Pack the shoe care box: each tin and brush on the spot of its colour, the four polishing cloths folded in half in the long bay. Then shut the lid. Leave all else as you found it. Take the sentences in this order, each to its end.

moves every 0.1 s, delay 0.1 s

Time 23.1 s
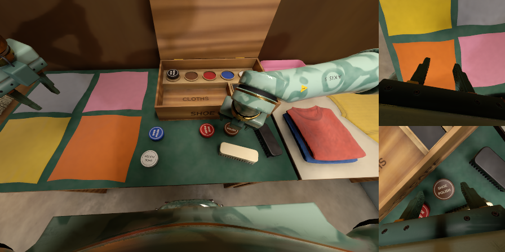C560 R541596308515595527589500454078e604535296 L402567309480598506531500595049e368516249 E497560

hold
hold
R501503500
R501506500500500500497
R502511499
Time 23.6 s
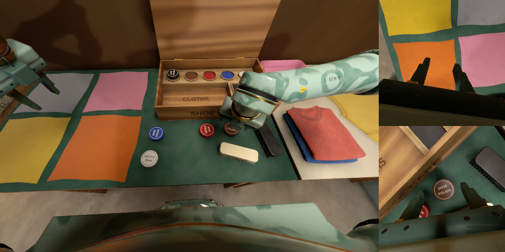C560 R541597308514595527589500454078e604536296 L402567309480598506531500595049e368516249 E497560

R502516499
R502519500
R501519500500500500497
R500514499
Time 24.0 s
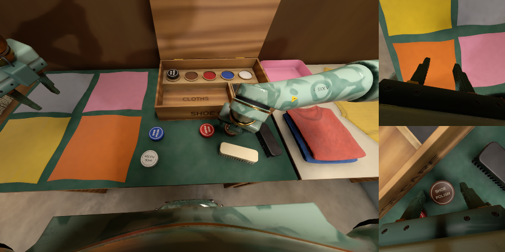C560 R541604308515595527589500454072e605539295 L402567309480598506531500595049e368516249 E497560

R500508499
R500503499
hold
hold
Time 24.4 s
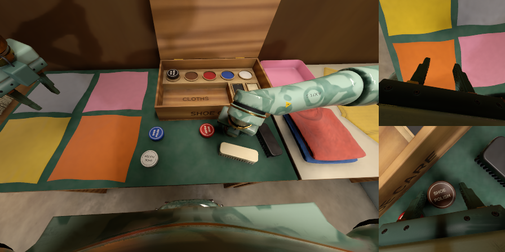C560 R541607308515595527589500454072e604542295 L402567309480598506531500595049e368516249 E497560

R500500500500500500488
hold
hold
hold
R500499499500500500488
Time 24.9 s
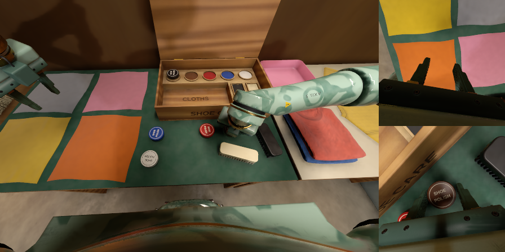C560 R541607308515595527589500454060e604542295 L402567309480598506531500595049e368516249 E497560

hold
hold
hold
R500499500500500500492
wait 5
R500499499
hold
hold
hold
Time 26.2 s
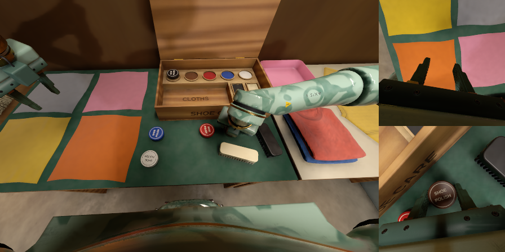C560 R541607308515595527589500454055e604542295 L402567309480598506531500595049e368516249 E497560

R500495499
R500488499
R500477499
R500468500
R501459500
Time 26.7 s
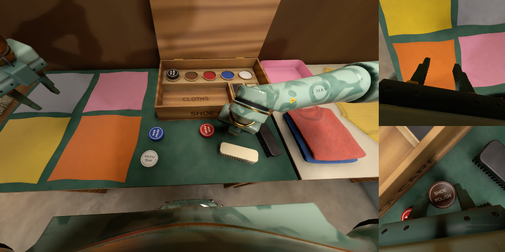C560 R541601308514595527589500454055e605537295 L402567309480598506531500595049e368516249 E497560

R500454501
R495455509500500500500
R489461519
R482474531
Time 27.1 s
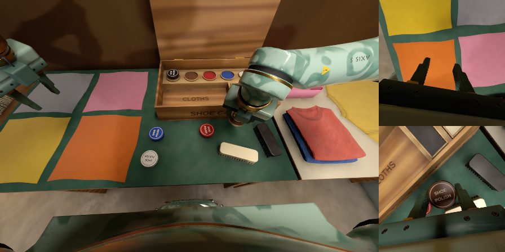C560 R540583310514595527589500454055e604525296 L402567309480598506531500595049e368516249 E497560

R478486539
R476494543
R475497544
R475499544
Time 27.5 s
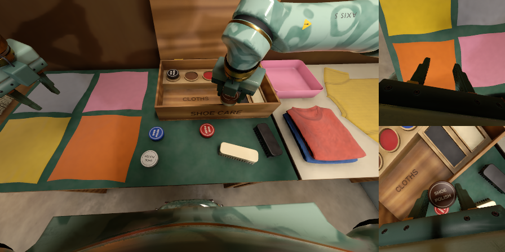C560 R532577324515595526589499453055e596523299 L402567309480598506531500595049e368516249 E497560

R475501543e470505512
R475503543e469508511
R474505543
R474507543
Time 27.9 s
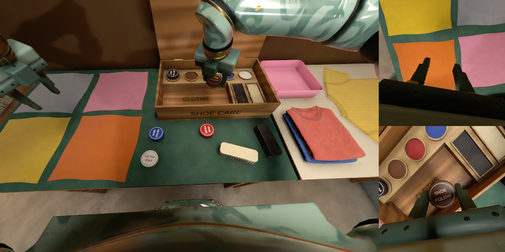C560 R522577342514595526589499453055e583524305 L402567309480598506531500595049e368516249 E497560

R474509542
R475510542
R475509541
R477508537
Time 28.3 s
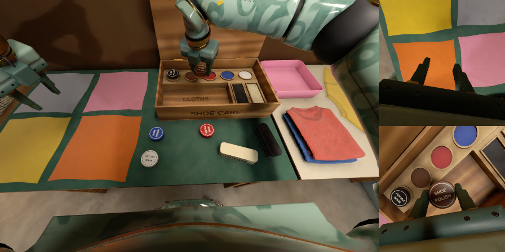C560 R512581360515595526588499453055e565527308 L402567309480598506531500595049e368516249 E497560

R480507532
R486505523
R492503514
hold
